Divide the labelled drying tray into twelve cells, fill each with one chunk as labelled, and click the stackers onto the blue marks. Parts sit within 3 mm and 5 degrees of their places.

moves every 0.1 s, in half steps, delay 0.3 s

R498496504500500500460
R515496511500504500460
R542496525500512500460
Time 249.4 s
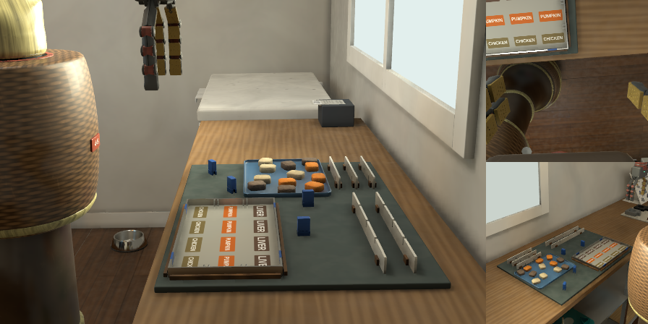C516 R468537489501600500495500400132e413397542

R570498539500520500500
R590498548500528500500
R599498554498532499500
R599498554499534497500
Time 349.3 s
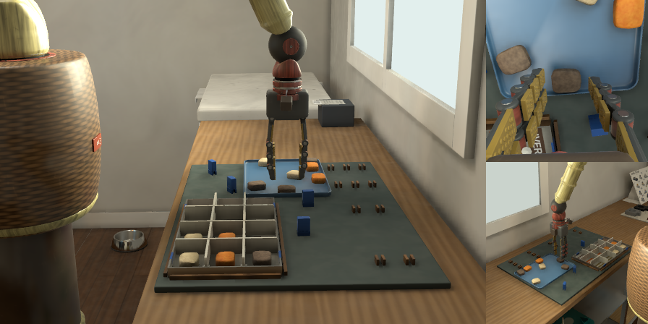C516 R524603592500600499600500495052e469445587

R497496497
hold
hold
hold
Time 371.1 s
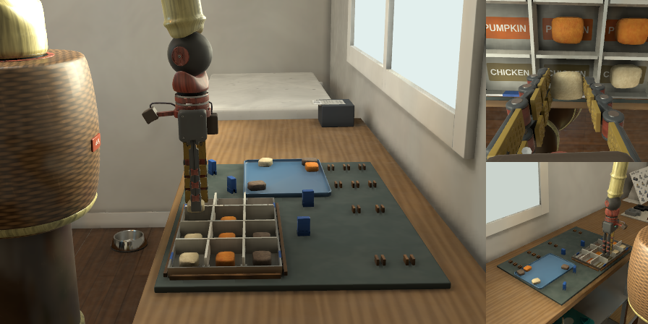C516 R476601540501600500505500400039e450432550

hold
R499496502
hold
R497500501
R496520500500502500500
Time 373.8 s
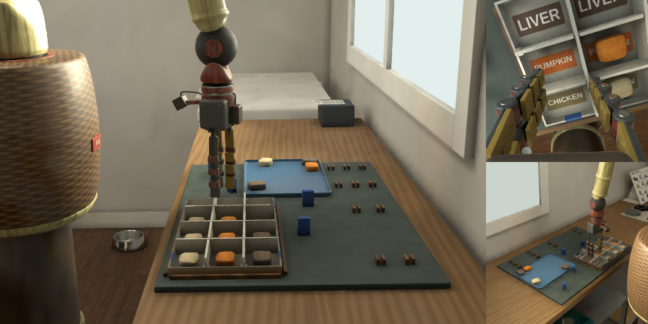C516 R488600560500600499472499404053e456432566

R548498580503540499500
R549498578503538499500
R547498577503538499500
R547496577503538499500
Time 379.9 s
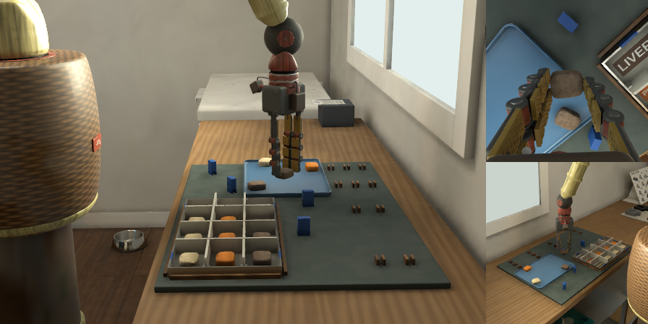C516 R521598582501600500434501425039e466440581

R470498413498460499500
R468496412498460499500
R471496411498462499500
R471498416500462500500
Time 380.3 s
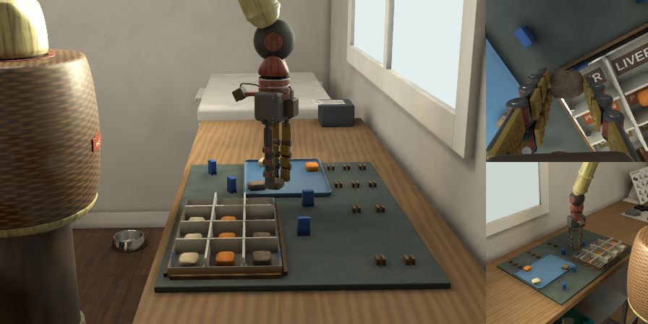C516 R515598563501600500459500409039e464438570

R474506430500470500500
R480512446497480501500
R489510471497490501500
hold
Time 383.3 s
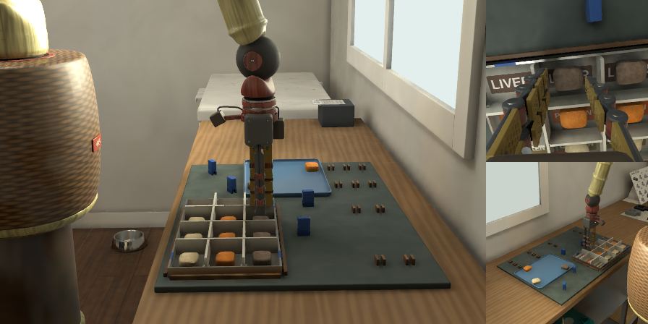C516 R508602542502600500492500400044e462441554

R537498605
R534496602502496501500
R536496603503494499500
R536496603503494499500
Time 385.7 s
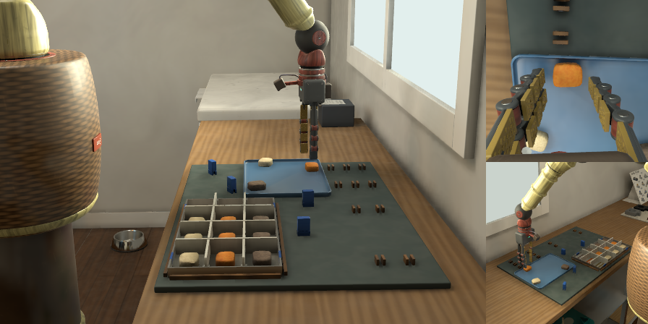C516 R542602635501600500507500400052e472458611

R497496497
hold
hold
R499514497
R502530496
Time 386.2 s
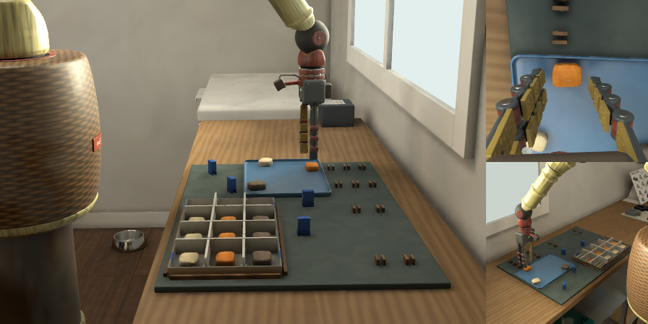C516 R542602635501600500507500400052e472458611

R500534496
R501524498501500498486
R498512499
R494504498
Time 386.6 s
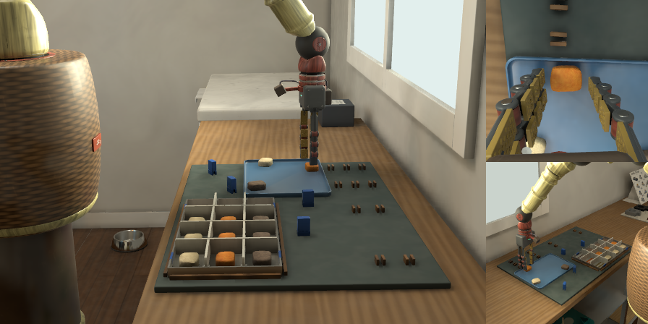C516 R542607635501600500507500400052e473461611

R496496498
hold
hold
hold
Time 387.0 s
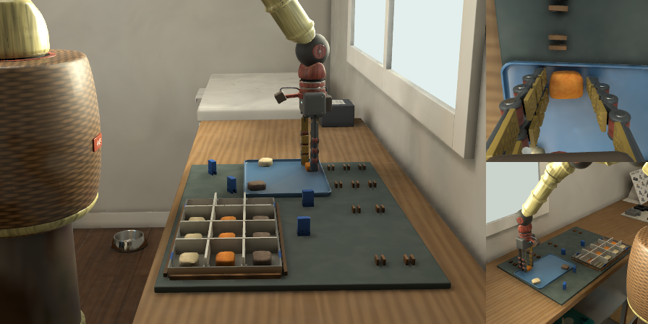C516 R542610635501600500507500400044e474464611

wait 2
R495466496500502500500
R490440487
R474434460
R450454430499502502500
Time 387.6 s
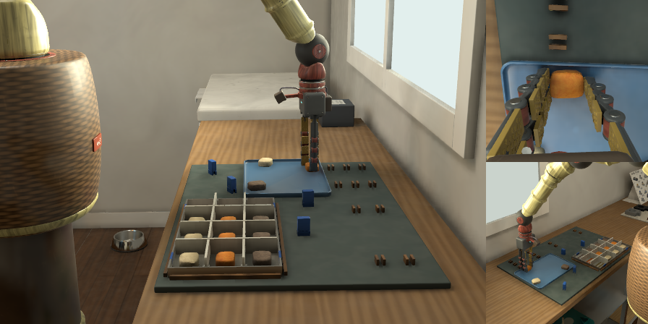C516 R542610635501600500507500400040e474464611

R440474413
R436488407500504500500
R434498406
R435496409499502502500
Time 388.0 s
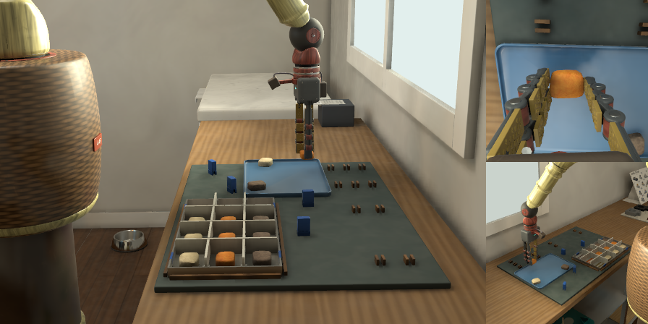C516 R537600627501600500506500400040e470451606

R435496409499502502500
R435496409500504500500
R433496408
R436496407499504502500
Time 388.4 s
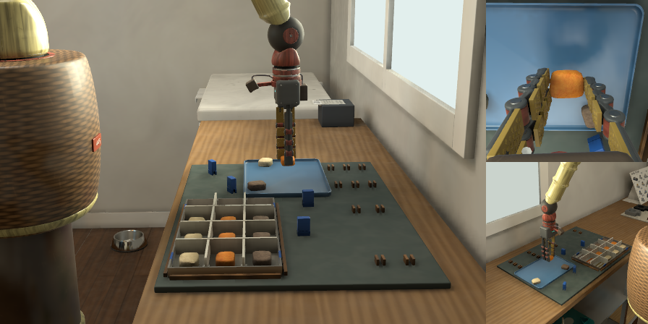C516 R523599607502600500504500400040e466442596

R436496407
R433498408497502501500
R435498409498502499500
R438500412
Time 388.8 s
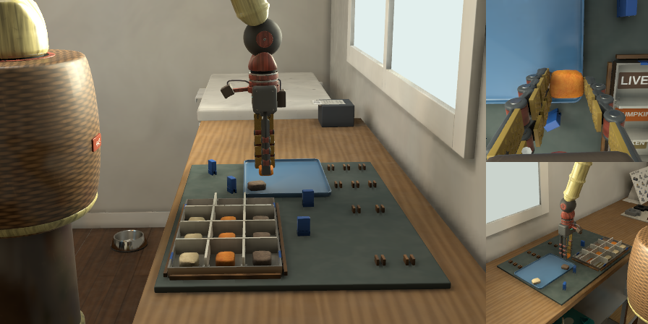C516 R510599588502600501501501400040e462436584

R450504428499502502500
R463512449499502502500
R481508472
hold
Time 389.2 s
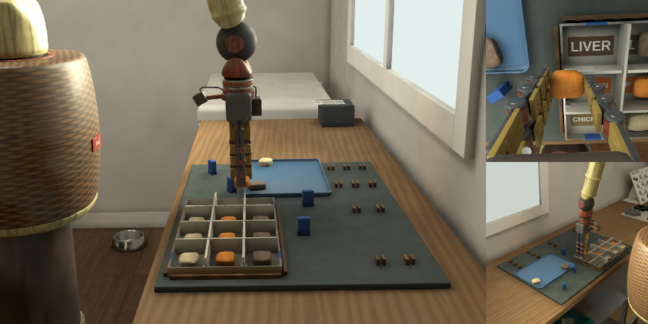C516 R496599568502600500500500400040e458433571

hold
hold
R497498501
hold
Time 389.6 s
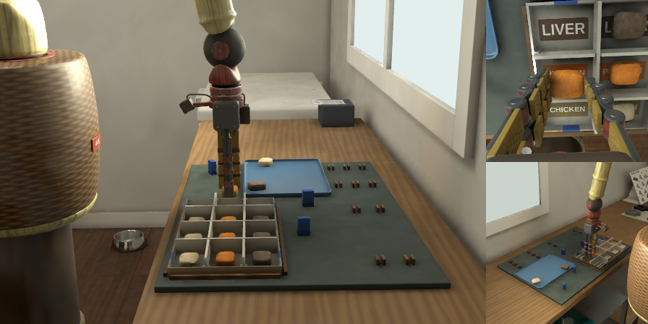C516 R492601561501600500499500400040e457434566

hold
R498498499
hold
hold
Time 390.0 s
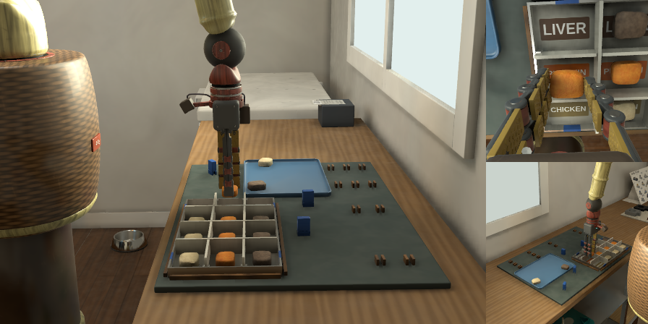C516 R492601562501600500499500400040e457434566

hold
R496520500
R496542500
R494546499
R499530497499502497504
R498514499
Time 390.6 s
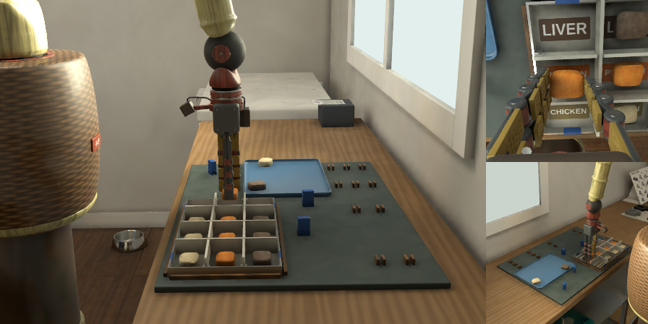C516 R491604562501600500499500400040e458435566

R497504501500500500500
hold
hold
hold
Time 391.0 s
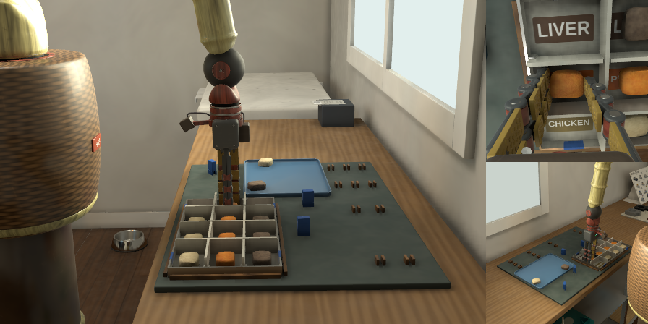C516 R491611562502600499498500400042e461442566

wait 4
R499496497
hold
hold
R498496499
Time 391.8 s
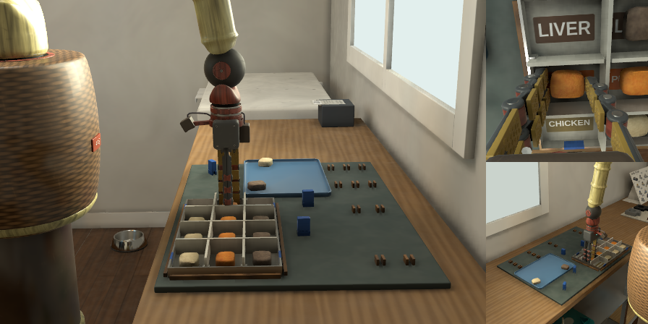C516 R491611562501600500498500400044e461442566

hold
R498492499500500500508
R497466501
R500442509
R510442543500504500500
R518462580500510500500
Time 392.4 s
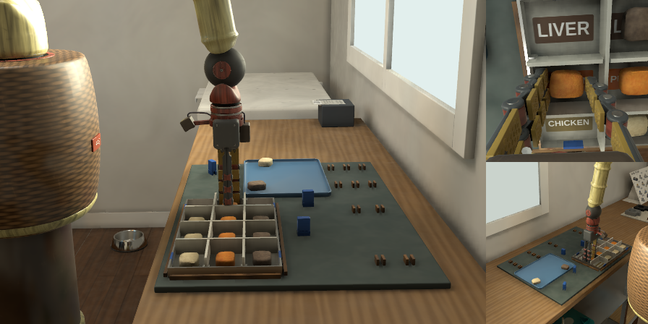C516 R491610562501600500498500400044e461442566

R525482603500510500500
R527494608500510500500
R527498608502512501500
R525498607502512501500
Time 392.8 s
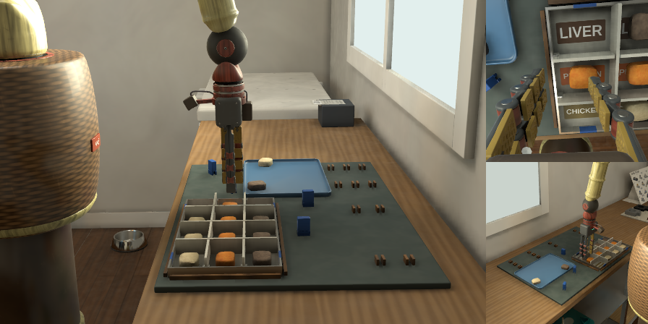C516 R494600570502600499495500400052e458433573

R525496607503510499500
R524496606503510499500
R525498607503512499500
R528498606502512501500
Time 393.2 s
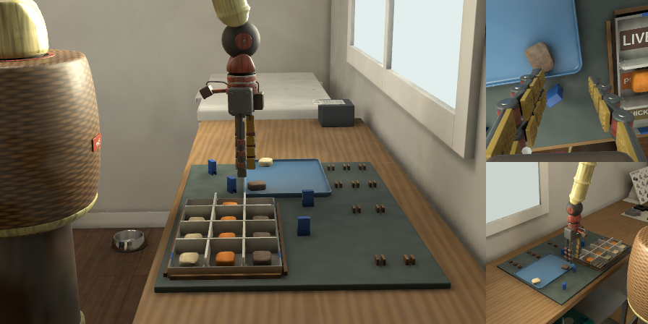C516 R500600594501600499487499401052e459435589

R528498606502510501500
R528496606503510499500
R525498607503510499500
R525500603503510499500
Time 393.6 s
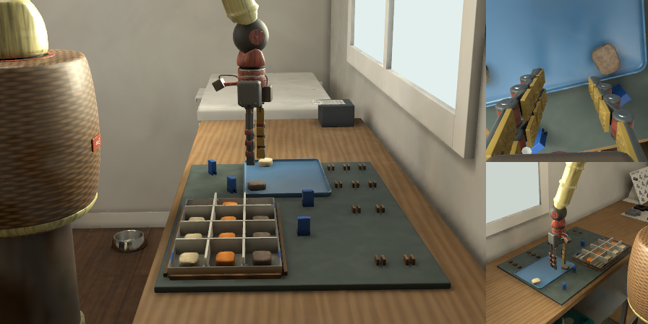C516 R506600617501600499479499402052e459438603

R519508582503508499500
R511512555503506499500
R504508526
hold
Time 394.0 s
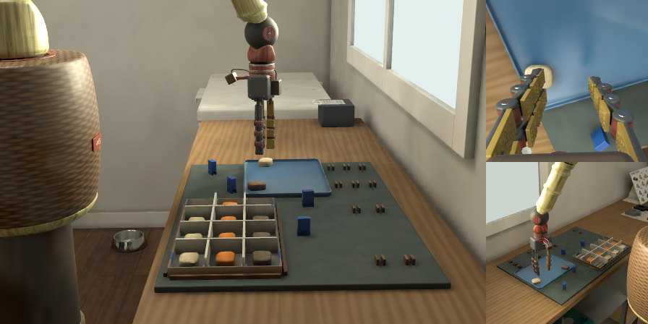C516 R512600640501600499472499404052e460443616

hold
hold
hold
hold
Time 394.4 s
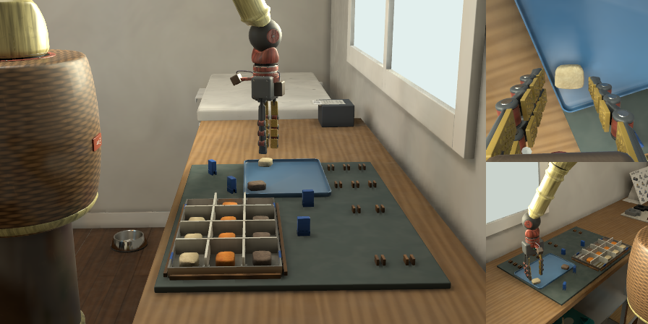C516 R514602648501600500469500405052e460447621

R497516497500508500500
R496532494500514500500
R494536493500512500500
R499524497501504498485
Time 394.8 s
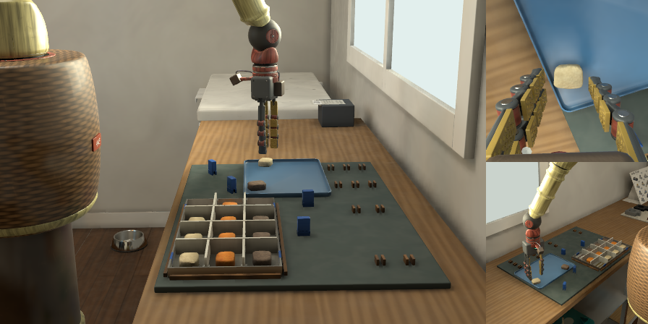C516 R514602648501600500469500405052e460447621

R496512498
R496502498
R496498498
hold
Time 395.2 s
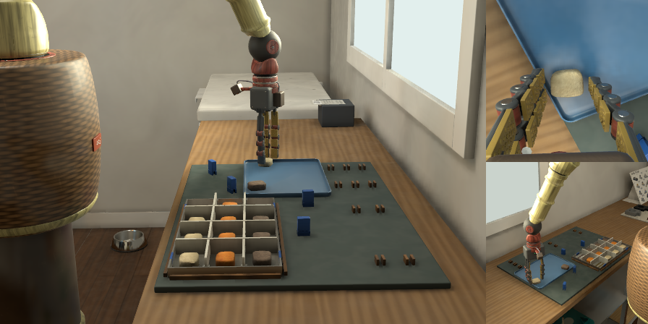C516 R514609647501600500462500407052e462452621

hold
hold
hold
hold
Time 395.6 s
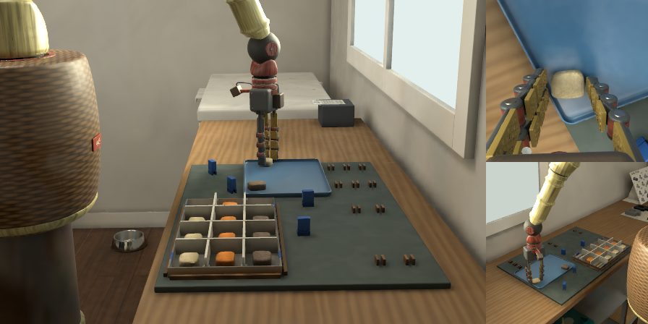C516 R514610648501600501462501407043e462453621

R496472494
R492448488500498500500
R485436463500494500500
R470446433500490500500
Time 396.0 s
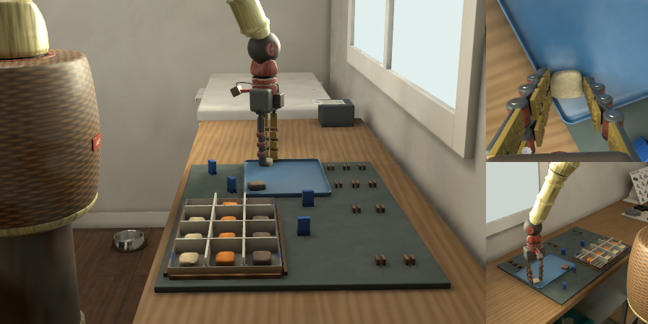C516 R513610648501600500463501407039e462453621

R462468412500490500500
R456488405499490502500
R456498405499488502500
R458496406500488500500
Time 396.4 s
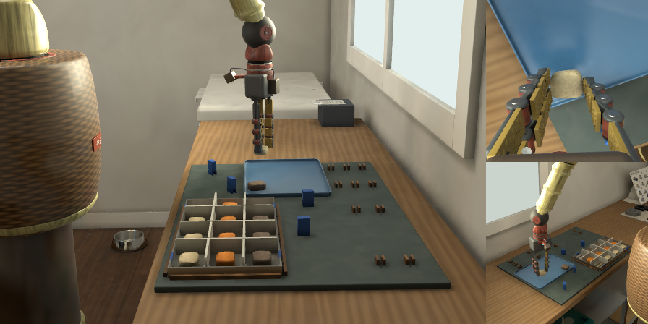C516 R509599638502600501467501406039e459442616

R457496403498488499500
R455496402497490501500
R455496404499490502500
R457496403500488500500
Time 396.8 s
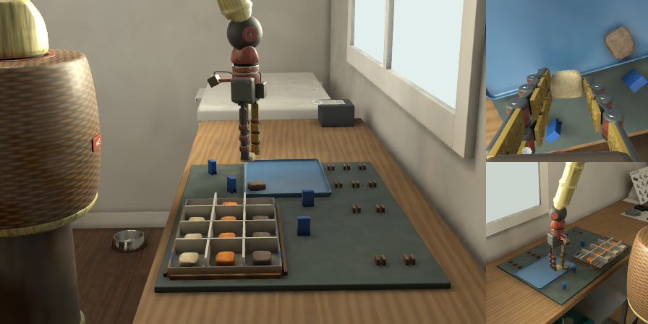C516 R501598617502600501475501403039e457436604

R455498402498488499500
R457496403497490501500
R456498405497490501500
R459496404500488500500
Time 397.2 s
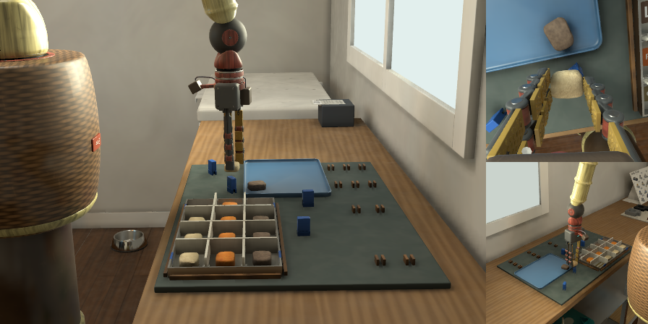C516 R490598594502600501485501401039e455431588

R457498403500488500500
R458500406498490499500
R465508426497492501500
R476510450
